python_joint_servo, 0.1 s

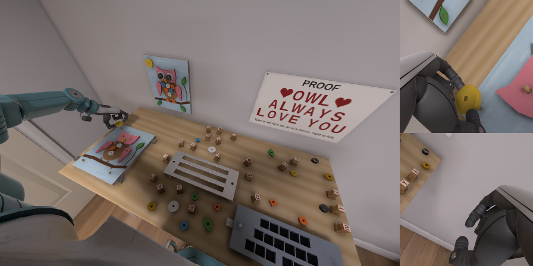R joints 82 122 -80 136 73 -47 34, 330 -473 166, 0 0 -100, 99 -17 0, 9, tips 18 29 106, 18 64 108, 7 43 74. L joints 98 79 -118 57 143 -43 -64, 476 623 46, -1 0 -100, -96 28 0, 21, tips 16 -22 106, 17 -71 107, 6 -44 63. Torso joints 265. Base. Head 23 46. Camera 160 31 520, 64 27 -72, 39 -92 0
right.servo_j([1.433, 2.125, -1.399, 2.372, 1.270, -0.827, 0.589])
right.gripper.move(0.009)
right.move_thumb(0.018, 0.029, 0.106)
right.move_index(0.018, 0.064, 0.108)
right.move_middle(0.007, 0.043, 0.074)
left.servo_j([1.707, 1.377, -2.051, 0.992, 2.491, -0.748, -1.110])
left.gripper.move(0.021)
left.move_thumb(0.016, -0.022, 0.106)
left.move_index(0.017, -0.071, 0.107)
left.move_middle(0.006, -0.044, 0.063)
torso.move(0.265)
base.move(0.000, 0.000, 0.000)
head.move(0.398, 0.800)

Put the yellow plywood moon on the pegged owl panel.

right.servo_j([1.434, 2.127, -1.398, 2.372, 1.272, -0.827, 0.587])
right.move_thumb(0.018, 0.030, 0.106)
right.move_index(0.018, 0.065, 0.108)
left.servo_j([1.636, 1.359, -2.016, 0.961, 2.531, -0.728, -1.150])
left.gripper.move(0.006)
left.move_thumb(0.017, -0.029, 0.104)
left.move_index(0.018, -0.064, 0.105)
head.move(0.397, 0.800)
